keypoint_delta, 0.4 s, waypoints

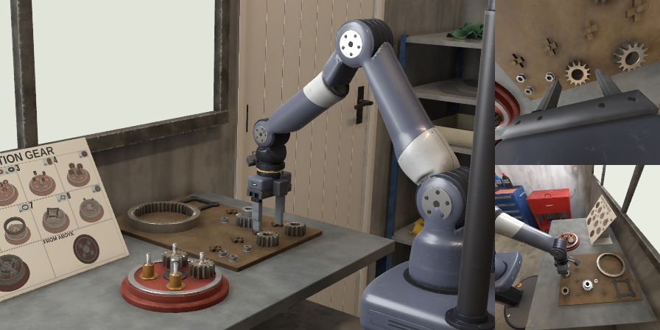R 65 605 1800, 0 100 0, 68 1 74, 69. Base. Camera 673, 1 25 97, 100 -2 0

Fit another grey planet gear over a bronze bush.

R498536500502500499502500499 B500500500
